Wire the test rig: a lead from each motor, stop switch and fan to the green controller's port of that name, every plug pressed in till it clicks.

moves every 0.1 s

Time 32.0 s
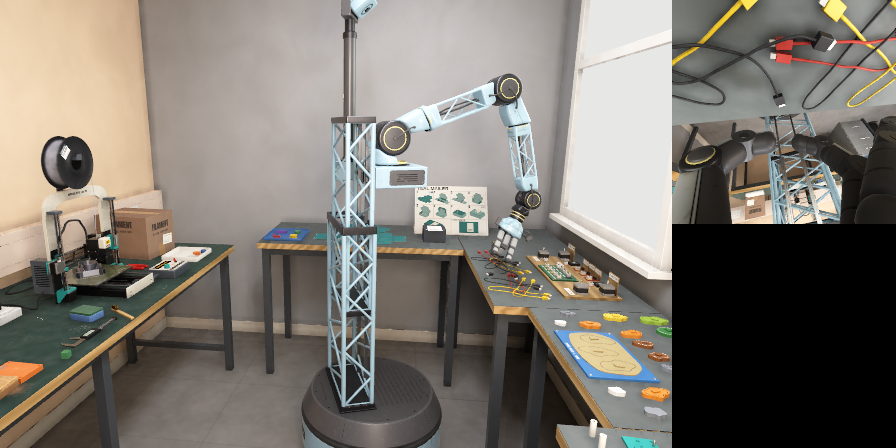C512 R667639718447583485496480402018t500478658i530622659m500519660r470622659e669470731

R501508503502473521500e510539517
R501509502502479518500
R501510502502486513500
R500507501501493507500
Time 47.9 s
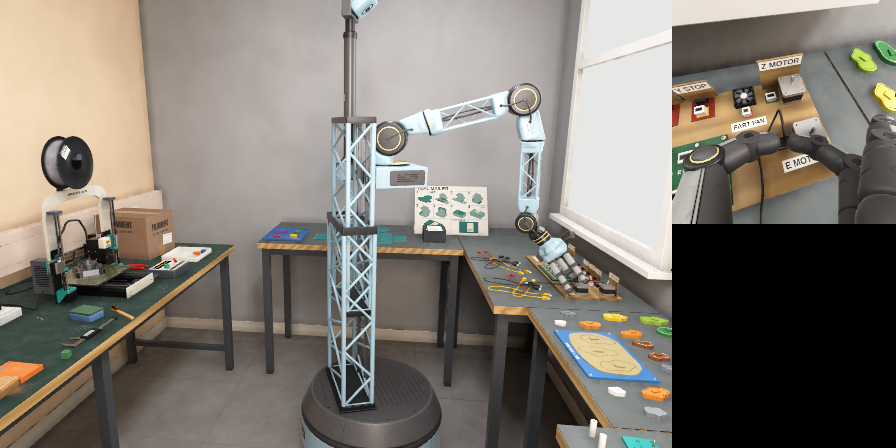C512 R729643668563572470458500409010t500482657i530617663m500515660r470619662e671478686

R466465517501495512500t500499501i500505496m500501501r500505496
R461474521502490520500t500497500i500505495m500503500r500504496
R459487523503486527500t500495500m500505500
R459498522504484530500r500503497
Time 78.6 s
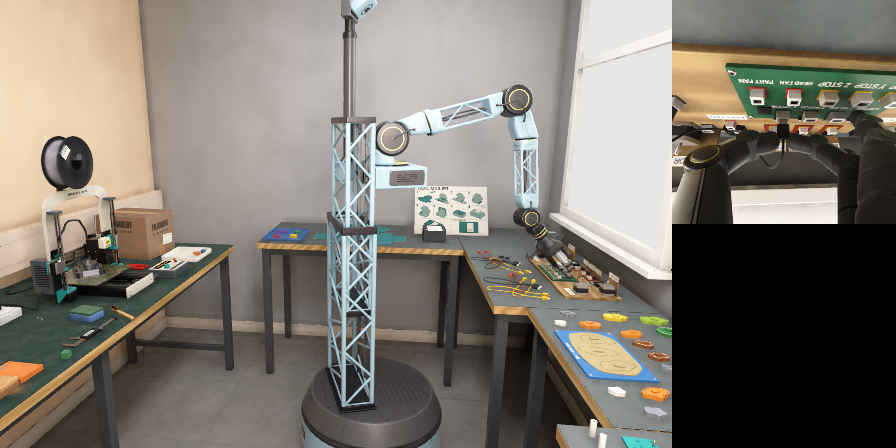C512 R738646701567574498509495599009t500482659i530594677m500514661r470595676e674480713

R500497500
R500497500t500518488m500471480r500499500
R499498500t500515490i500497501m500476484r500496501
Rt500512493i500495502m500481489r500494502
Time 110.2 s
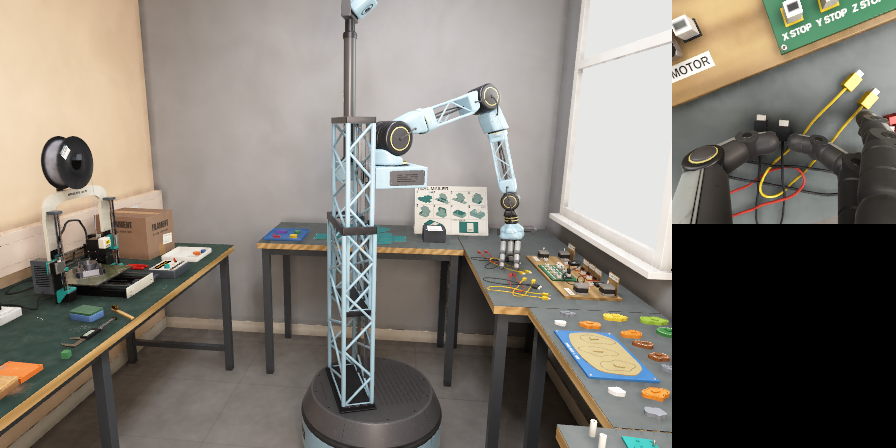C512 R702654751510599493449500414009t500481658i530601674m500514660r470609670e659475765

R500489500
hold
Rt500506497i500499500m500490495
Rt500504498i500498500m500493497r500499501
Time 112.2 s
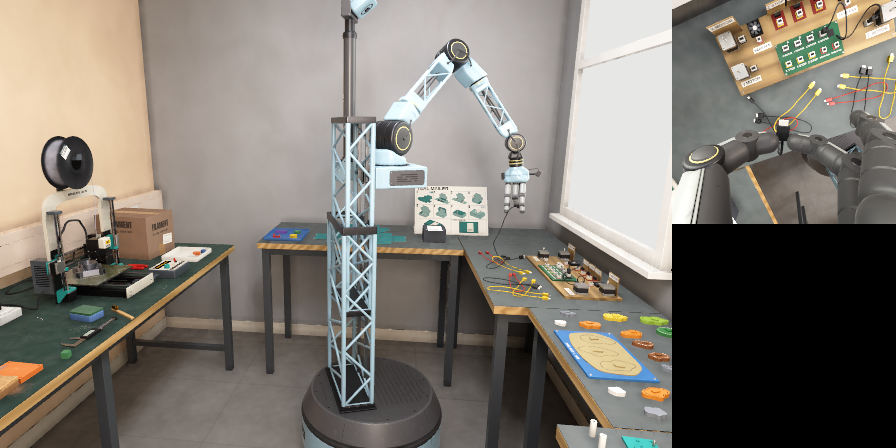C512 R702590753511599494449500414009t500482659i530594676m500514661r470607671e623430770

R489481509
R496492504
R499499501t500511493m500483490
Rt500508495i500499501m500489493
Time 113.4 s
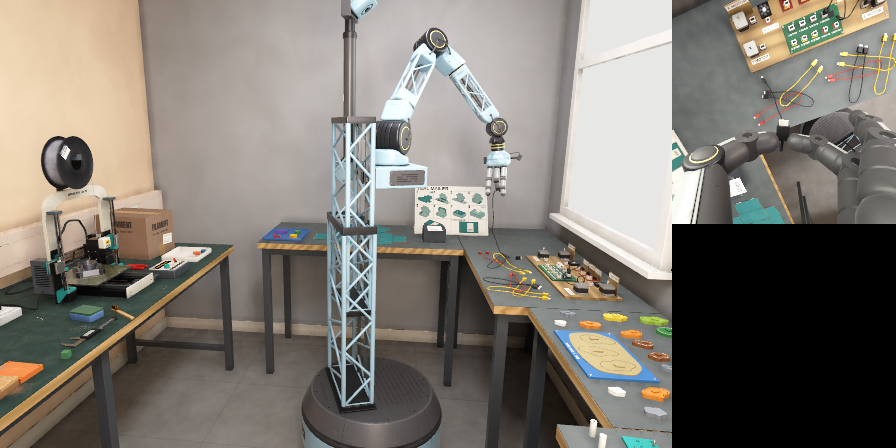C512 R685574769511599494449500414009t500481659i530594677m500514661r470607671e600419775

R479472526t500509494m500486492
R483469526t500510494m500485491
R487467525t500511493m500483490
R490465523t500512492m500481488
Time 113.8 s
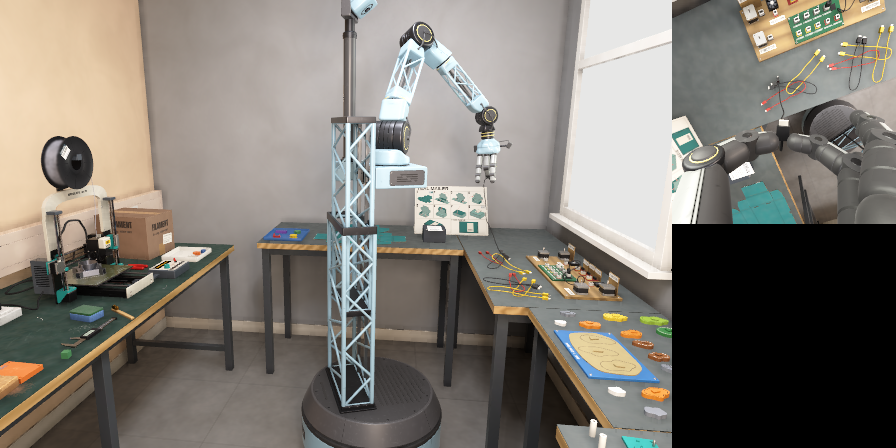C512 R678560780511599494449500414009t500482659i530594676m500514661r470607671e586413775

R494463522
R497462521
R500462520
R501464518
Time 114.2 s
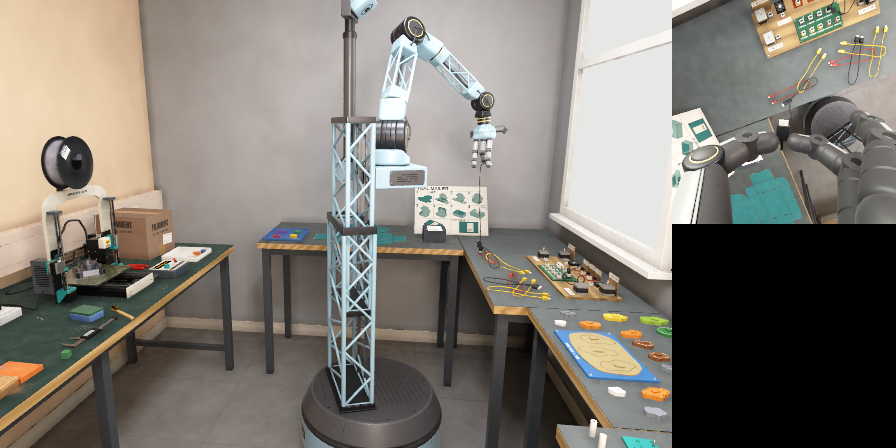C512 R676544789511599493449500414009t500482659i530594676m500514661r470607671e576408771

R501469515
R501479511
R501490505
hold
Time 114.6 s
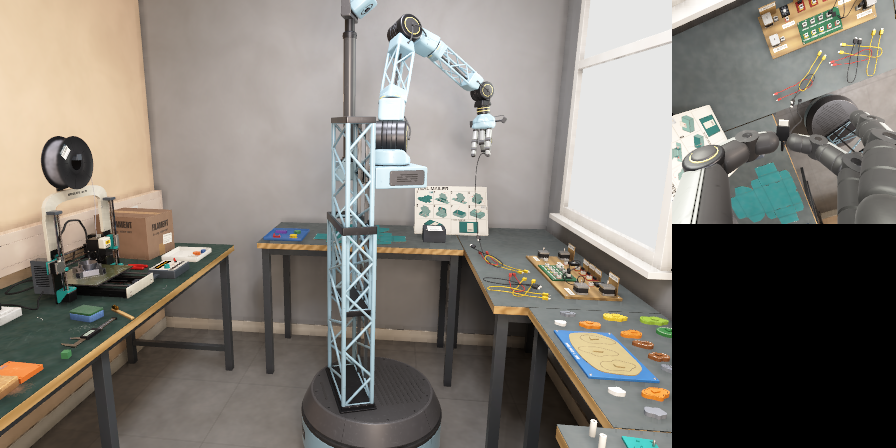C512 R676535794511599493449500414009t500482659i530594676m500514661r470607671e573407770

hold
hold
hold
hold
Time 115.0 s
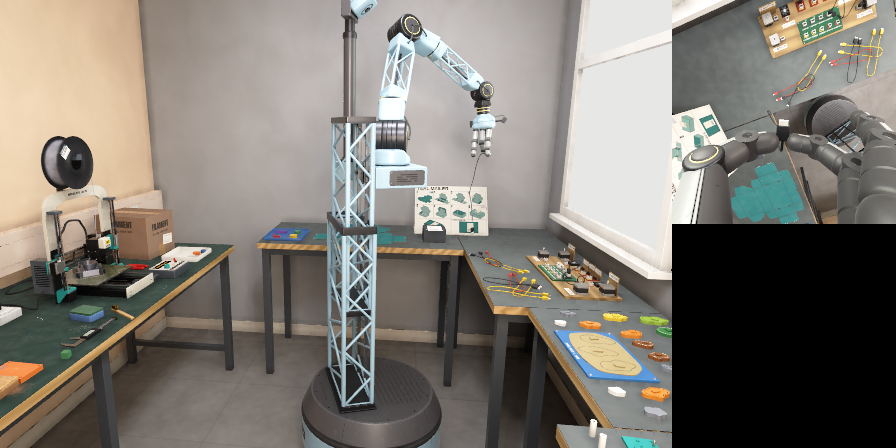C512 R676535794511599493449500414009t500482659i530594676m500514661r470607671e573407770

hold
hold
hold
hold
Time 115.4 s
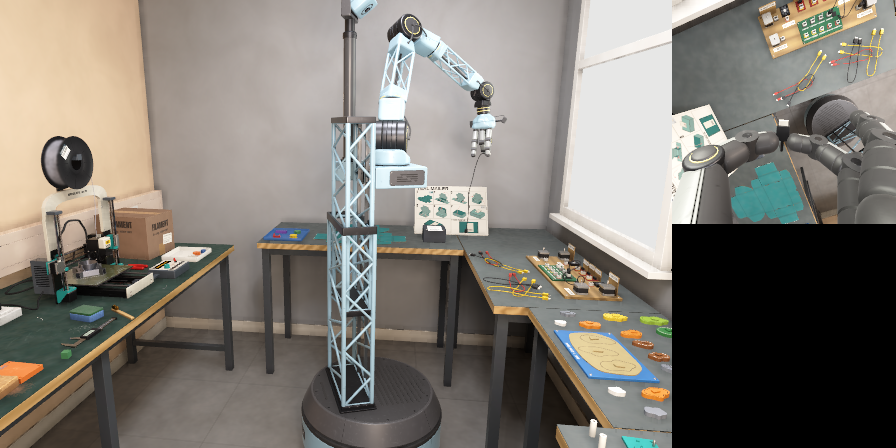C512 R676535794511599493449500414009t500482659i530594676m500514661r470607671e573407770

hold
hold
hold
hold
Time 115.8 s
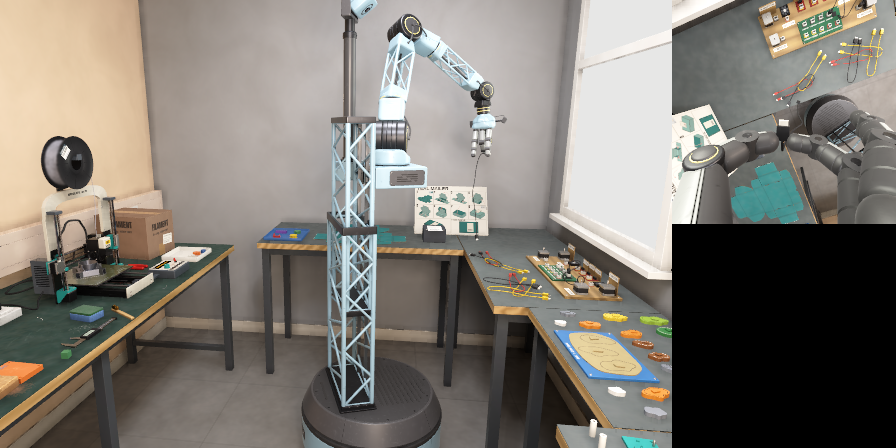C512 R676535794511599493449500414009t500482659i530594676m500514661r470607671e573407770

hold
hold
hold
hold
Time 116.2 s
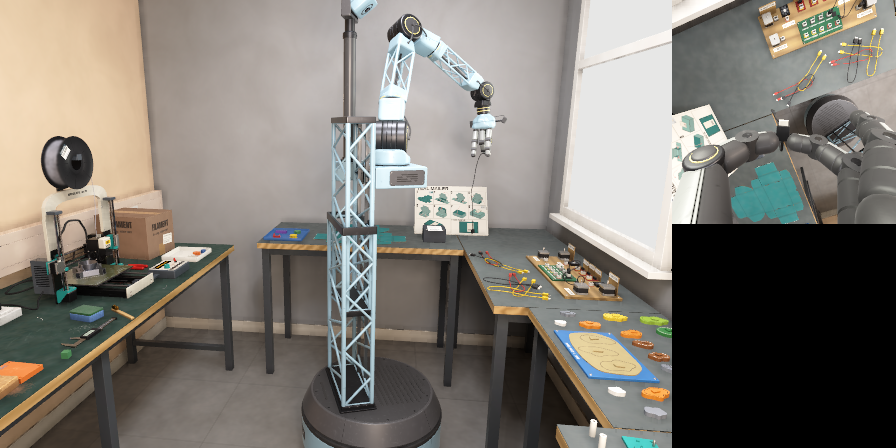C512 R676535794511599493449500414009t500482659i530594676m500514661r470607671e573407770

hold
hold
hold
hold
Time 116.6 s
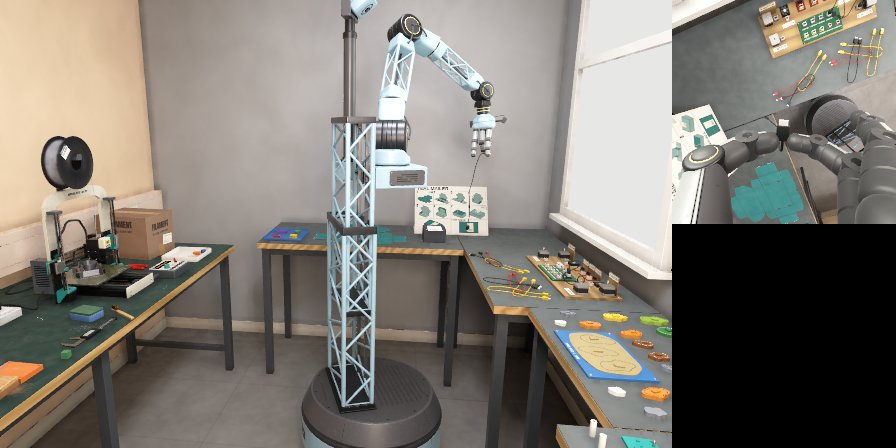C512 R676535794511599493449500414009t500482659i530594676m500514661r470607671e573407770

hold
hold
hold
hold
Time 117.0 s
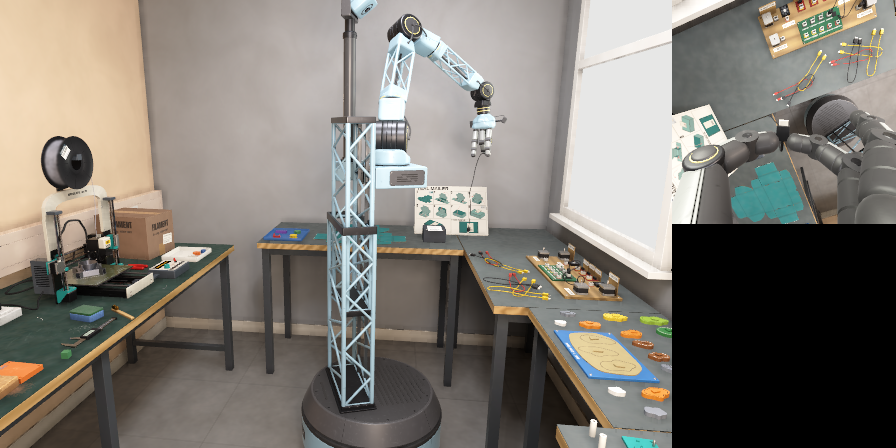C512 R676535794511599493449500414009t500482659i530594676m500514661r470607671e573407770

hold
hold
hold
hold
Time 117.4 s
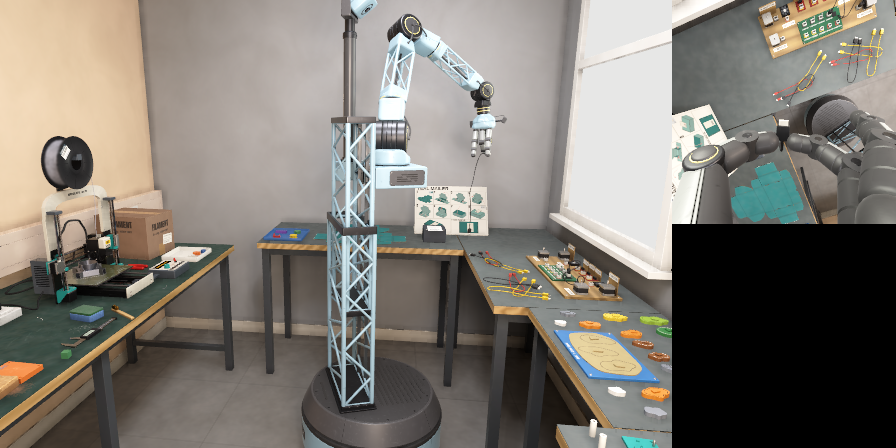C512 R676535794511599493449500414009t500482659i530594676m500514661r470607671e573407770

hold
hold
hold
hold
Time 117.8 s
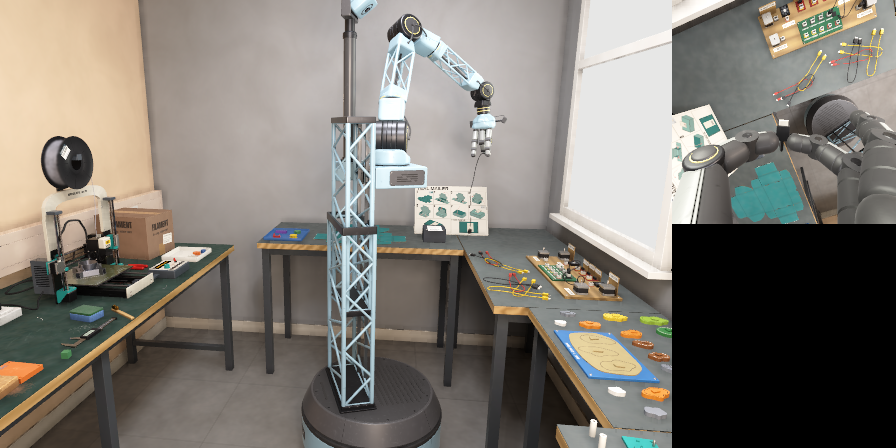C512 R676535794511599493449500414009t500482659i530594676m500514661r470607671e573407770

hold
hold
hold
hold
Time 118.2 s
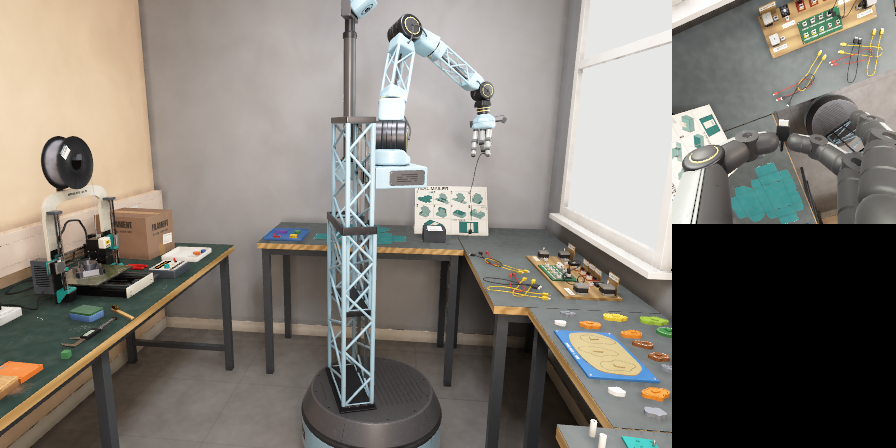C512 R676535794511599493449500414009t500482659i530594676m500514661r470607671e573407770

hold
hold
hold
hold
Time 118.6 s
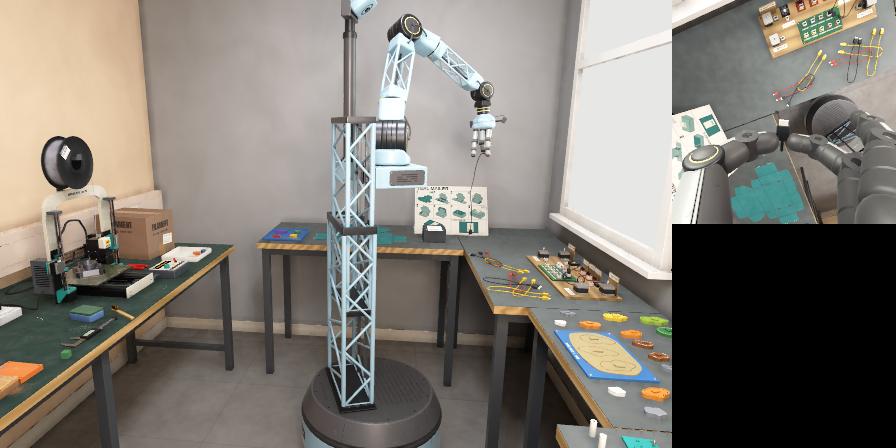C512 R676535794511599493449500414009t500482659i530594676m500514661r470607671e573407770

hold
hold
hold
hold
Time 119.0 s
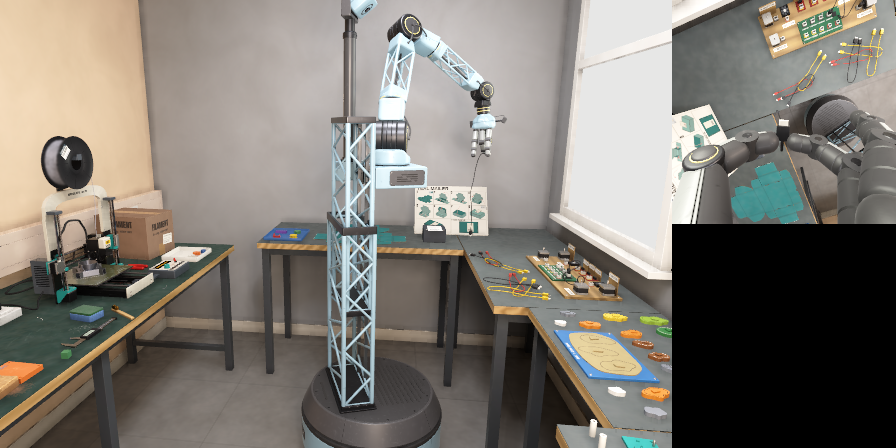C512 R676535794511599493449500414009t500482659i530594676m500514661r470607671e573407770

hold
hold
hold
hold
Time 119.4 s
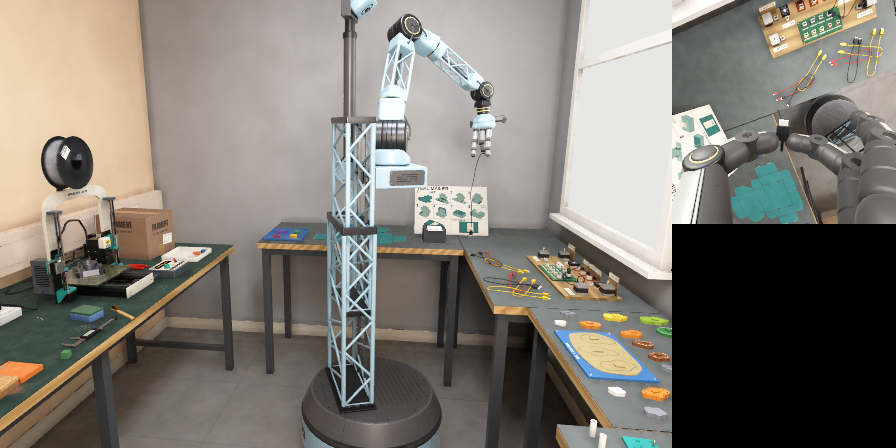C512 R676535794511599493449500414009t500482659i530594676m500514661r470607671e573407770

hold
hold
hold
hold
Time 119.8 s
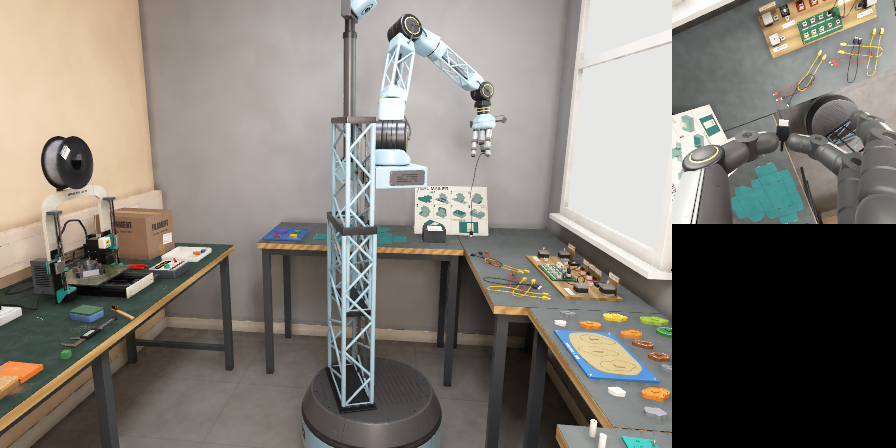C512 R676535794511599493449500414009t500482659i530594676m500514661r470607671e573407770

hold
hold
hold
hold
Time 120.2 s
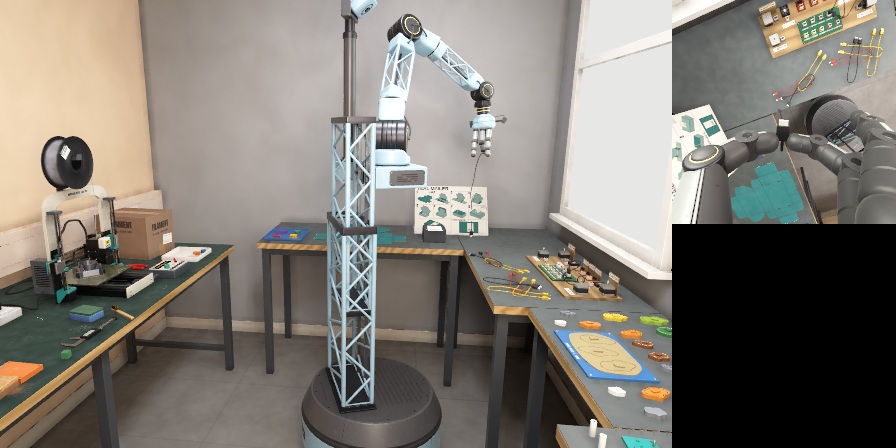C512 R676535794511599493449500414009t500482659i530594676m500514661r470607671e573407770

hold
hold
hold
hold
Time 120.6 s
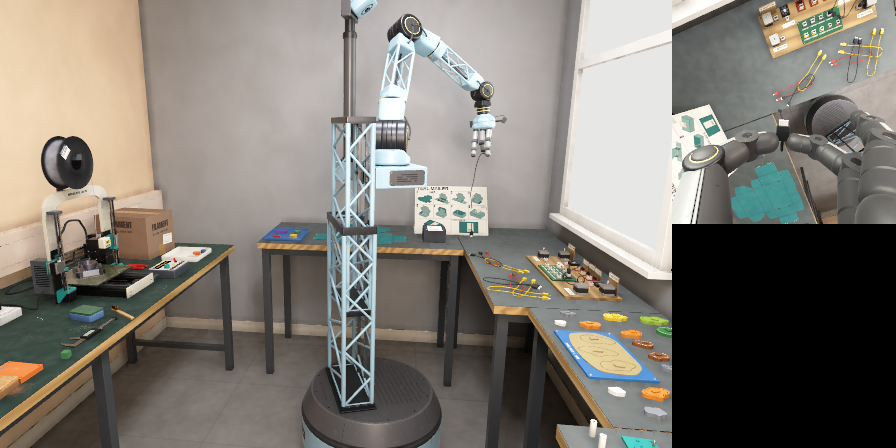C512 R676535794511599493449500414009t500482659i530594676m500514661r470607671e573407770

hold
R504504513501499498500
R508508527501498496500
R512511539501497493500
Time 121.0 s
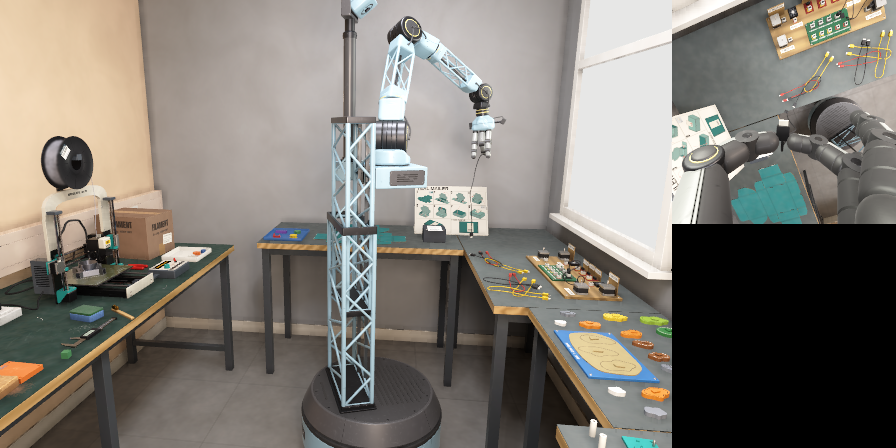C512 R679537802515599494451502413009t500482659i530594676m500514661r470607671e574409773

R513513545502495490500t500511493m500484491
R513514546503494488500t500510493i500499501m500486492
R514516544502494488500t500511493m500484491
R515523541502494488500t500512492m500482489
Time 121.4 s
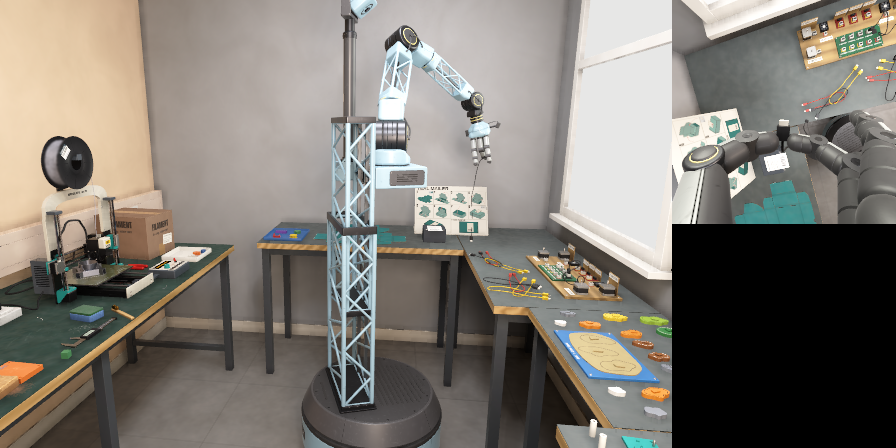C512 R685544821530595499460512409009t500482658i530594677m500514661r470607671e572415784

R516531535502494487500t500513492
R516539522501493487500i500501500
R515545511500493488500
R516548501500493489500
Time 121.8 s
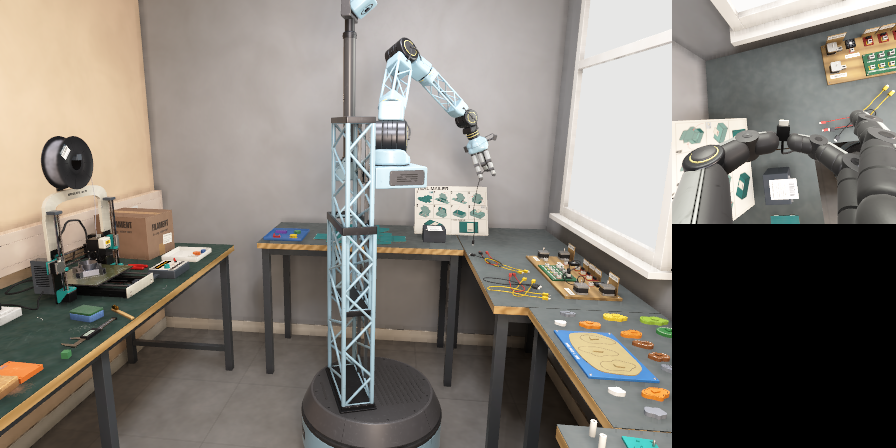C512 R692561830546589503472518406009t500482658i530595677m500514661r470607671e574426796

R517549496499493490500
R518547492498493491500
R520546491498493492500
R523545490497493494500
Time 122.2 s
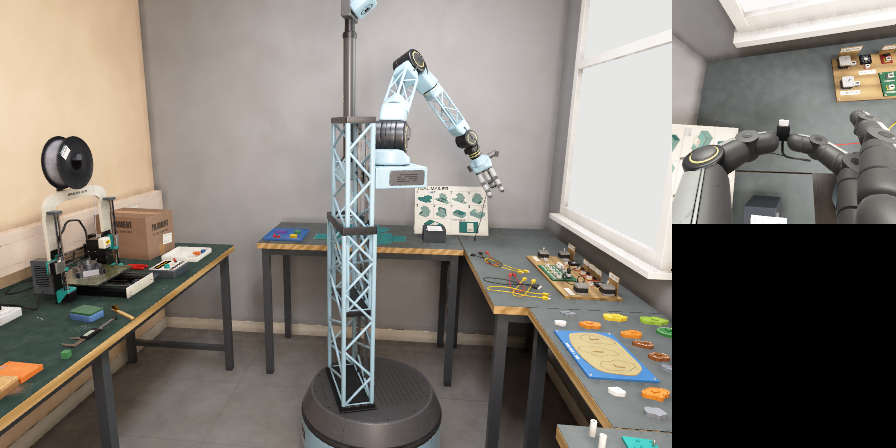C512 R700581828556583506484518403009t500482658i530595677m500514661r470607671e584437803

R525545488496493496500
R525544488496493498500
R525543489496493500500
R527543490495493502500
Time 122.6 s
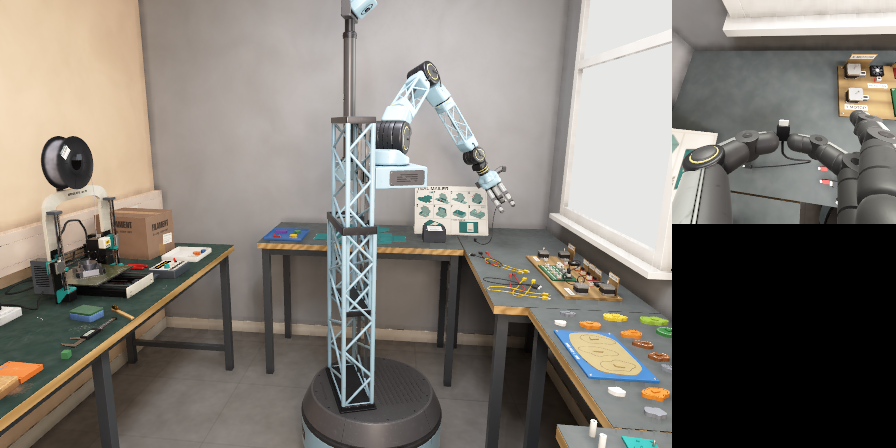C512 R711600823556582506494511401009t500482658i530595677m500514661r470607671e601449805

R529543490494493503500
R530542492494493505500
R530540494495494506500
R532539496495494507500
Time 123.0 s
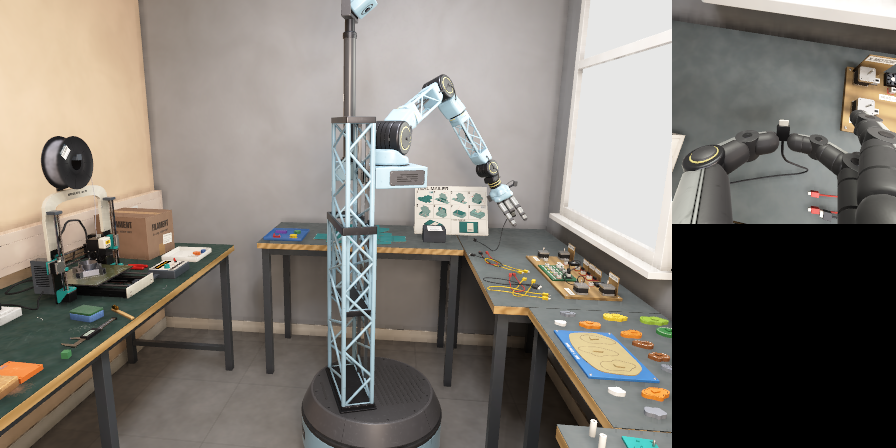C512 R724619821550587503503502400009t500482658i530595677m500514661r470607671e619464804

R532539497494494509500e545537484
R533539499494494510500
R534538499495495510500
R532537501496495509500
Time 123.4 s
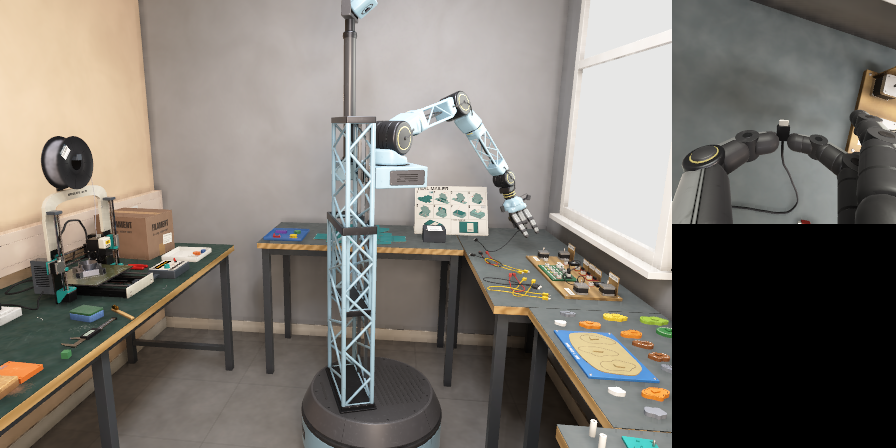C512 R738636820536593498511493401009t500482658i530595677m500514661r470607671e637482798

R531535504497495509500
R527532506497496508500
R524529507497497507500
R519528509498498506500
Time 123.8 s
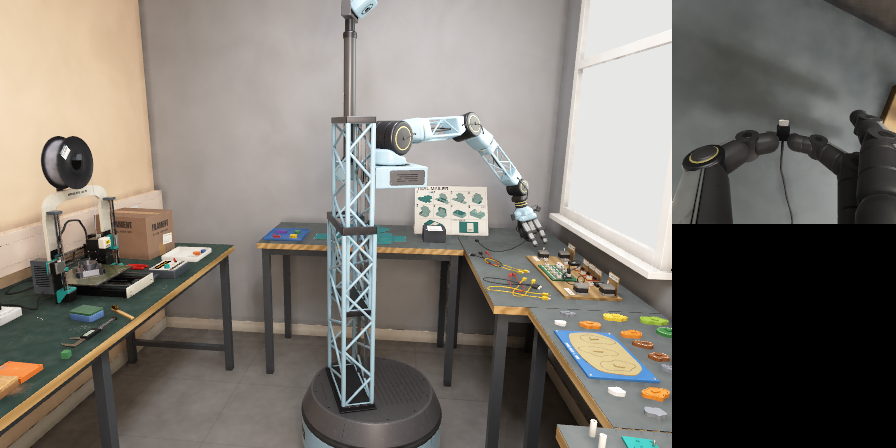C512 R749650823525597494517489402009t500482658i530595677m500514661r470607671e649505791

R514528506499498504500
R508528503500499502500t500510494m500485491
R503518501t500504498m500494497
R500507501t500499500m500500501
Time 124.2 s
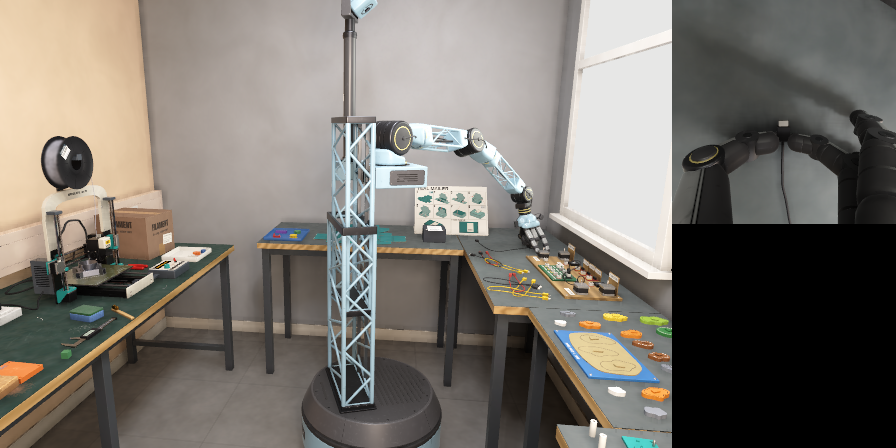C512 R752658824522597493518489402009t500482658i530595677m500515661r470607671e653523787

Rm500500501
Rt500498500m500501500
hold
Rt500496500m500503500
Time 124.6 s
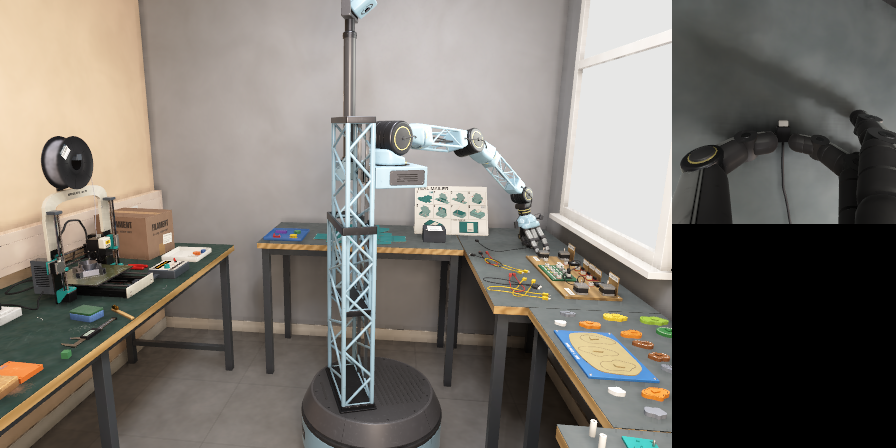C512 R752659824522597494518489402012t500480658i530595677m500516660r470608671e652523787

Rt500493500i500509496m500508500r500503498
Ri500517491m500510500r500507495
Rt500497500i500516490m500505500r500515488
Ri500511493m500501500r500514489
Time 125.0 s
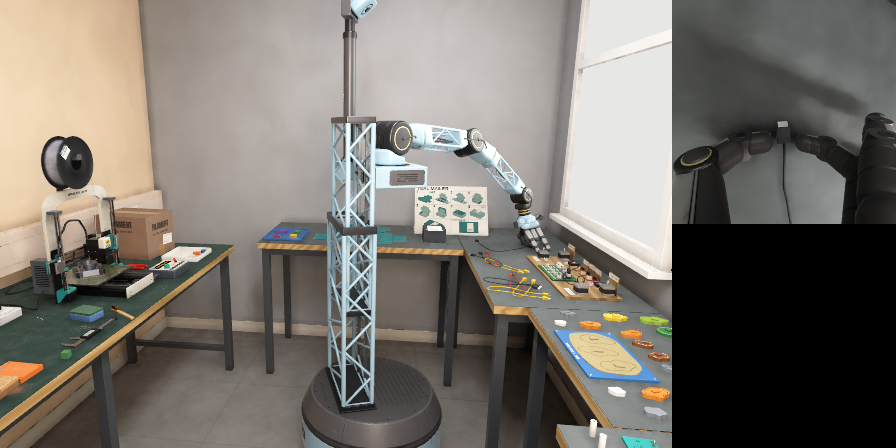C512 R752659824522597494518489402026t500475658i530610669m500524660r470618663e652523787

Ri500513490r500509492
Rt500501500i500514489
Rr500503498
R500499500i500505496
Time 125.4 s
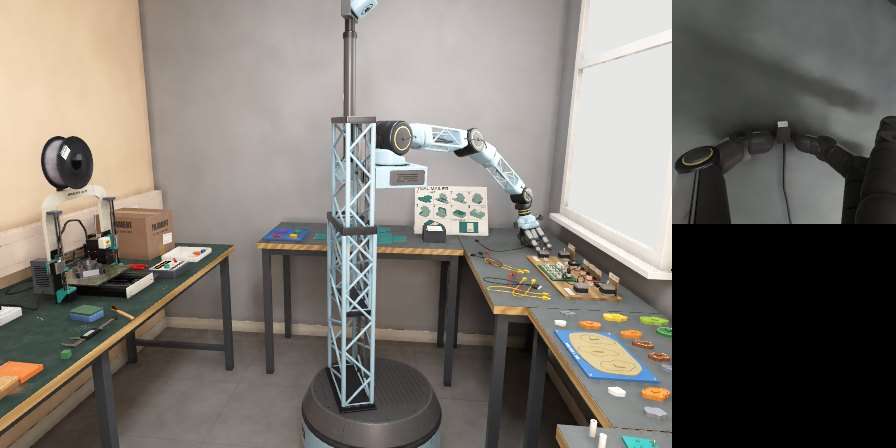C512 R752659824522597494518489402025t500475658i530623659m500523660r470622659e652523787

R500495500i500502498r500504497
R500490500i500501499
R500482500i500502498
R500477500i500503497
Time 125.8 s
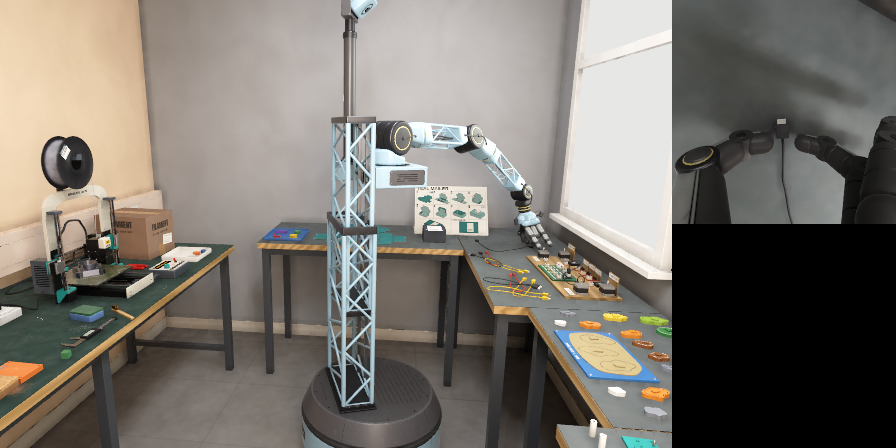C512 R752654824523597494518490402024t500475658i530622659m500523660r470624658e652519788

R500476500
R500479500
R500487500i500504496
hold
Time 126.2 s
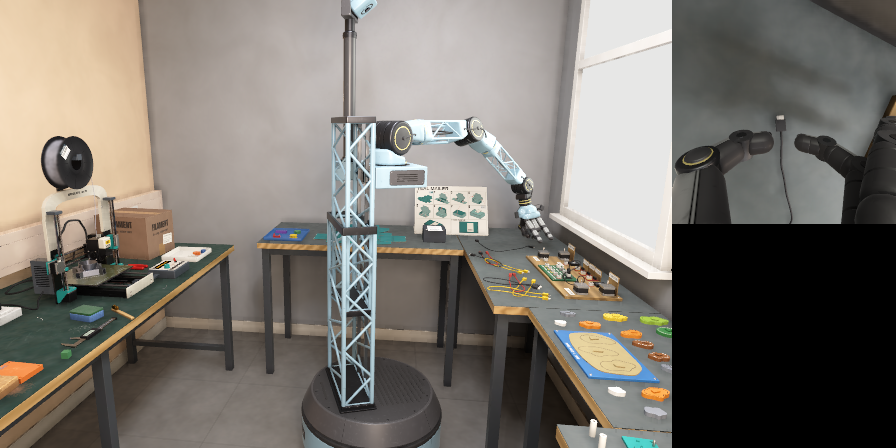C512 R752647824522597494518490402024t500475658i530622659m500523660r470624658e652511788

R500500499
hold
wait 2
R498499499507498499500t500503500i500503498m500497500
R495497497515497497500t500502499i500502498m500495498r500500499
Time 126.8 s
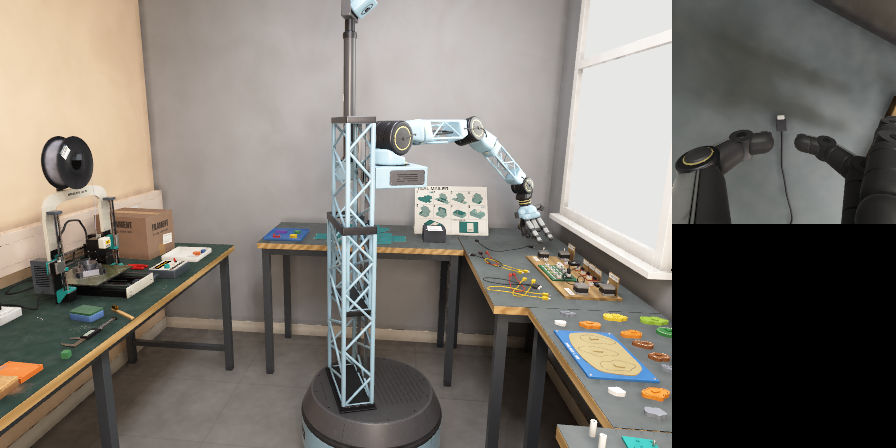C512 R751647825523597497519493402023t500476658i530623659m500522660r470624658e653508787

R494494495518497492500t500501500i500502498m500499500r500501499
R493495495517497489500t500501499i500501499m500498499
R491497498513497485500t500500501m500500501
R491500499506499480500t500501499m500498499
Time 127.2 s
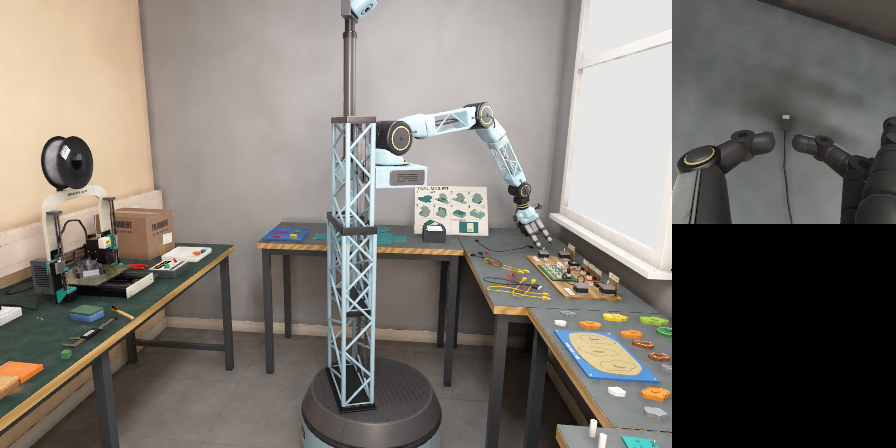C512 R749645824537591521525512404019t500477657i530624657m500520660r470622659e658492775

R490503500500501478500t500504498i500495505m500492497r500499501
R492505502496503480500t500501500i500501500m500500501r500503497e465508550
R496505501493504483500r500503497e459517555
R499505499492504485500m500504502e456525555
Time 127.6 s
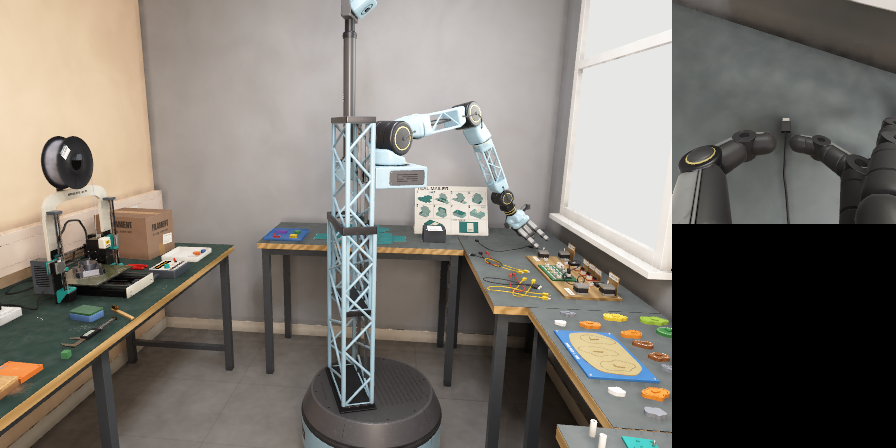C512 R746646824561577517525502403016t500479657i530624658m500518660r470622659e647494792

R499505501492504486500r500504497e455530551
R499510502493503489500e463536541
R499514501495503492500r500502498
R500511500497502496500
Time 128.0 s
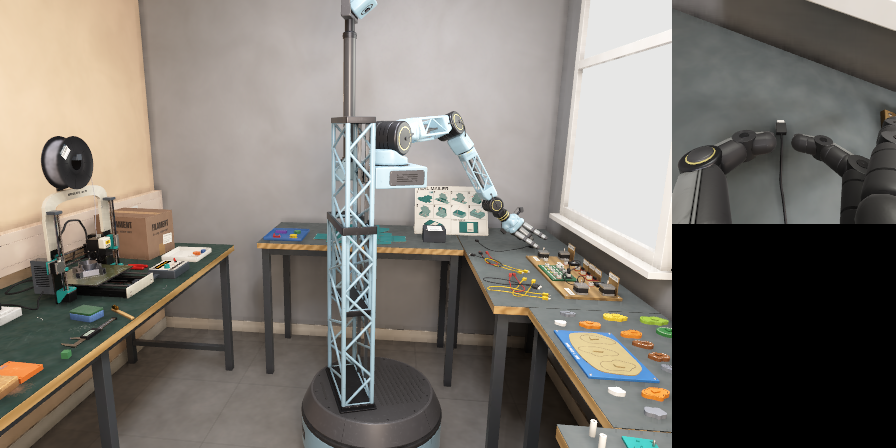C512 R746650823573568507520489403018t500478658i530624657m500519660r470625657e633506807

hold
hold
hold
R505507502497498503500
